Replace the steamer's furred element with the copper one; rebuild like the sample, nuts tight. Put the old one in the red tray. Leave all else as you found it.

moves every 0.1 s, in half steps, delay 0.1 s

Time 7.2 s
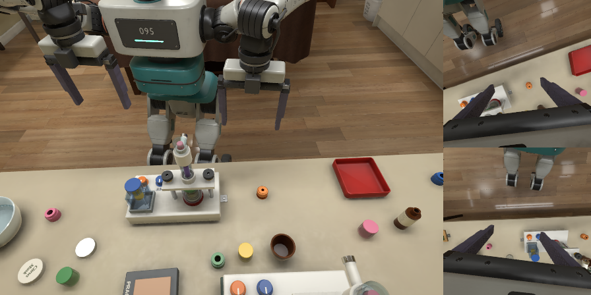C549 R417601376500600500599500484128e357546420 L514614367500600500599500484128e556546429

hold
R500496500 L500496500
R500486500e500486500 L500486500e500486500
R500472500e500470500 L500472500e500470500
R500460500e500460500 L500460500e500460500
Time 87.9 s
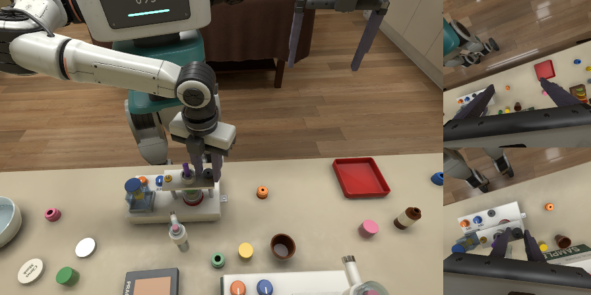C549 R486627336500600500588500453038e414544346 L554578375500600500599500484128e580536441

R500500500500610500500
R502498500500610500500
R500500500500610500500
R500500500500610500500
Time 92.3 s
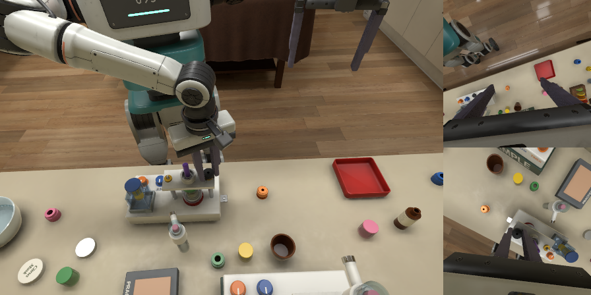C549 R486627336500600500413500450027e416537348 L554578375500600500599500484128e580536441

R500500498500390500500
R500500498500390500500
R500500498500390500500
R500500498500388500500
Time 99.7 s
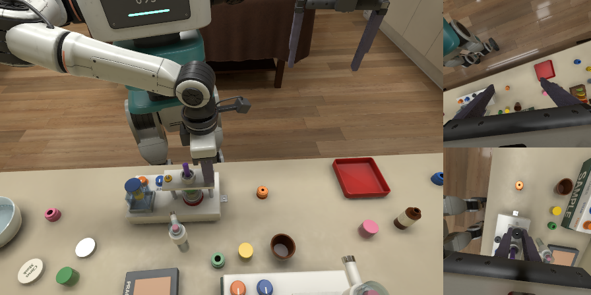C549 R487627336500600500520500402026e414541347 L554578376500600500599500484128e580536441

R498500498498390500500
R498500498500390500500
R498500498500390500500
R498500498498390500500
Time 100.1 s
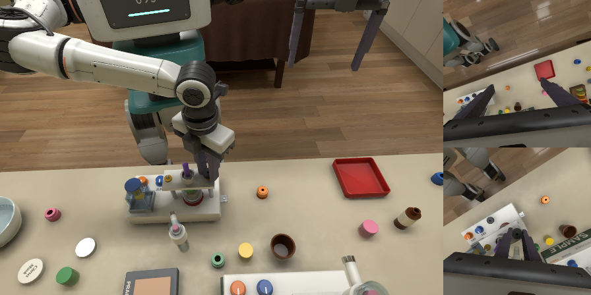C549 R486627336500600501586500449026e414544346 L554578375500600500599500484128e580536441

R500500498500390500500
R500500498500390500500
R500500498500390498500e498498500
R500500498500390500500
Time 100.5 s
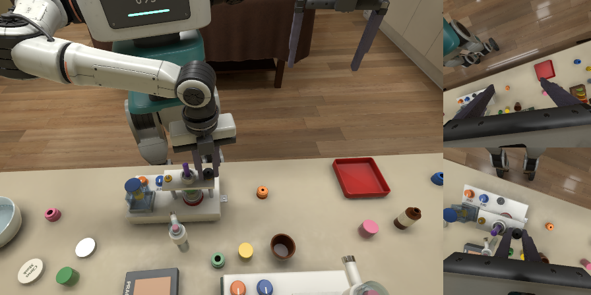C549 R486627336500600500596500529026e413547346 L554578375500600500599500484128e580536441

R500500498500390500500
R500500498500398500500
R500498498500436500500
hold
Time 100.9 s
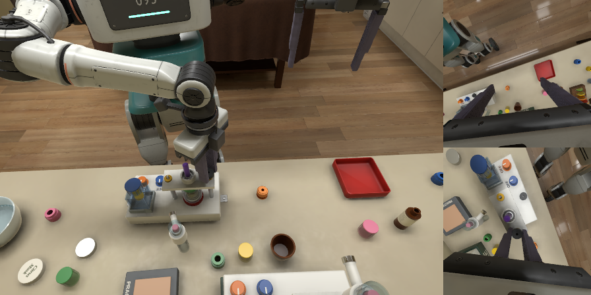C549 R486627336500600501544500590026e413547346 L554577375500600500599500484128e580537441

R500496498
hold
R500498498498500498500
hold
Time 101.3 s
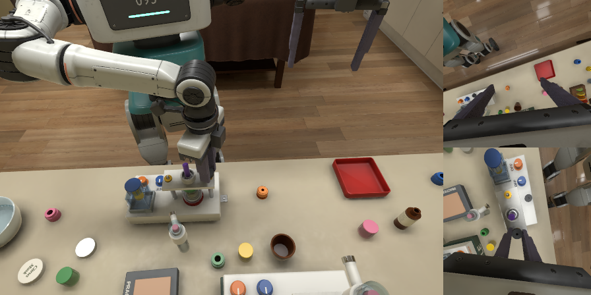C549 R486626336499600501535500594026e413547346 L554578375500600500599500484128e580537441

hold
R500484500
R500468502500504500500
R498456512500514502500
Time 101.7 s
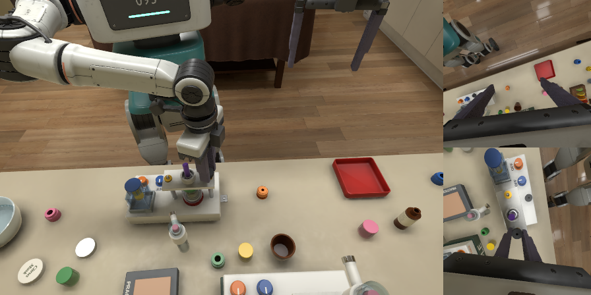C549 R486625336500600500535500594026e412547345 L554578375500600500599500484128e580537441

R495456524500528502500
R493476542502548500500
R489502552502566500500
R489534550500576500500
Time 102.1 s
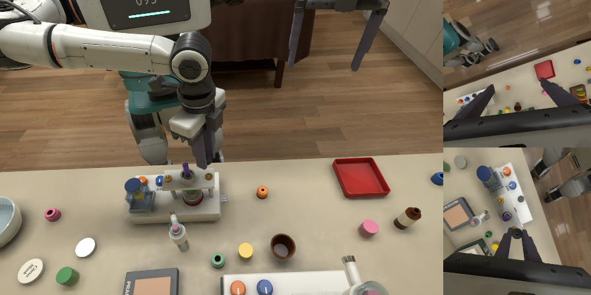C549 R485617341500600500555500584026e411541346 L554578375500600500599500484128e580537441

R491560544500580500500
R493584534502574500500
R495596524502564500500
R498602514500542498500
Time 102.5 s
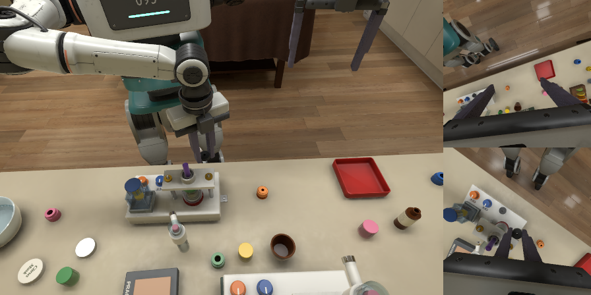C549 R483629350500600500591500541026e411545345 L554578376500600500599500484128e580537441

R500596506498522498500
R500574502500510500500
R500548500e512520504
R500528498e504512502
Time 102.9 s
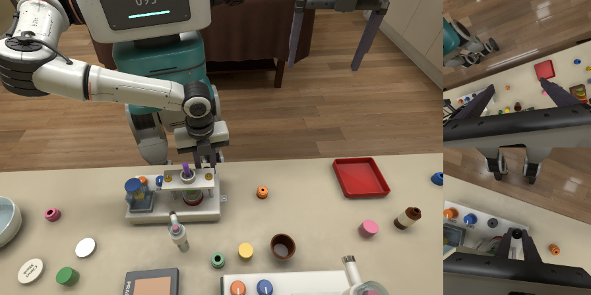C549 R483649352500600500598500520026e413555345 L554578375500600500599500484128e580537441

R500516498e502508502
R500508500
hold
hold
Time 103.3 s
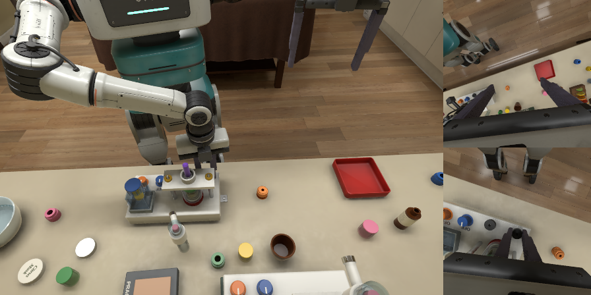C549 R483653352500600500598500520026e414557346 L554577375500600500599500484128e580535441

hold
hold
R500498500500500500540 L500494500
R500498500500500500540
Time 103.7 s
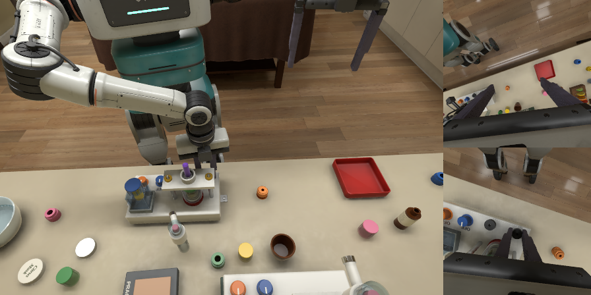C549 R483653352500600500598500520026e414557346 L554578376500600500599500484128e580535441

R502496500500500498540
R502498500500500498536
R500498500
hold
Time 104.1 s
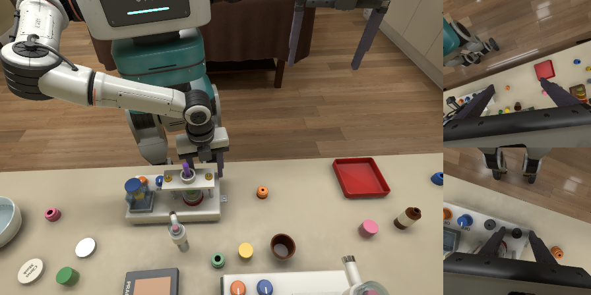C549 R483653352500600500598500520066e414557346 L554577376500600500599500484128e580535441

hold
hold
R500492500
R500476500
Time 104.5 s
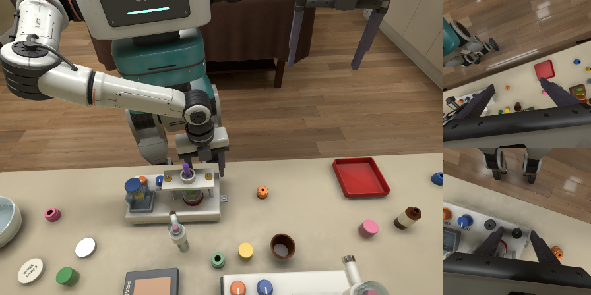C549 R483653352500600500598500520075e413557346 L554577376500600500599500484128e580535441

R500452500500502500500
R498428498500506502500
R498412496500524502500
R496412492500550500500
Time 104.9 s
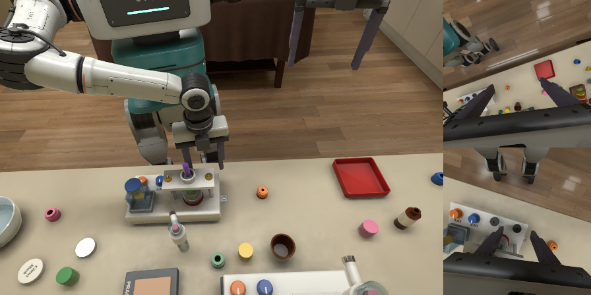C549 R483640352500600500599500515075e412551345 L554577376500600500599500484128e580535441

R492422488500572500500
R489434482500586500500
R487448476502594500500
R483462469502598500500e482466501
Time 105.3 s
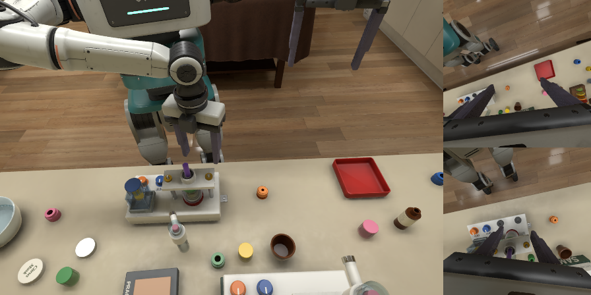C549 R481624349500600500592500460075e408541345 L554577376500600500599500484128e580535441

R479478463500600500500
R477496459500602500500
R477512459500596500500
R479524463500582500500
